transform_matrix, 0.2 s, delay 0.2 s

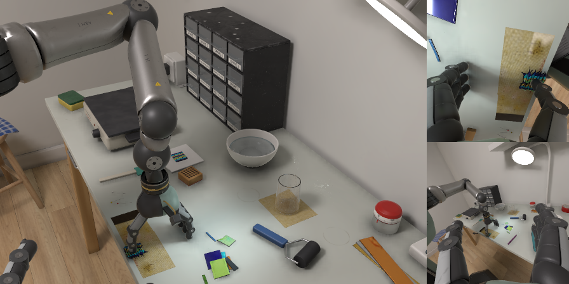R 475 -116 383, 9 99 -7, 98 -10 -19, 126, tips 0 -75 145, 23 74 147, 0 74 147, -23 74 147. L 366 313 15, 2 1 -100, -70 -71 -2, 115, tips 0 71 142, 23 -60 146, 0 -62 146, -23 -61 146. Camera 703 -391 768, -24 81 -54, 96 28 0
right matrix: 0.195 0.977 0.086 0.475 0.052 -0.098 0.994 -0.116 0.979 -0.190 -0.070 0.383; gripper: 0.126; thumb: 0.000 -0.075 0.145; index: 0.023 0.074 0.147; middle: 0.000 0.074 0.147; ring: -0.023 0.074 0.147
left matrix: 0.714 -0.700 0.015 0.366 -0.700 -0.714 0.008 0.313 0.006 -0.016 -1.000 0.015; gripper: 0.115; thumb: 0.000 0.071 0.142; index: 0.023 -0.060 0.146; middle: 0.000 -0.062 0.146; ring: -0.023 -0.061 0.146

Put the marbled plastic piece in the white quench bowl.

right matrix: 0.195 0.977 0.086 0.475 0.052 -0.098 0.994 -0.117 0.979 -0.189 -0.070 0.383
left matrix: 0.714 -0.700 0.013 0.360 -0.700 -0.714 0.008 0.308 0.004 -0.015 -1.000 0.012; gripper: 0.095; thumb: 0.000 0.055 0.146; index: 0.023 -0.058 0.146; middle: 0.000 -0.058 0.146; ring: -0.023 -0.055 0.147
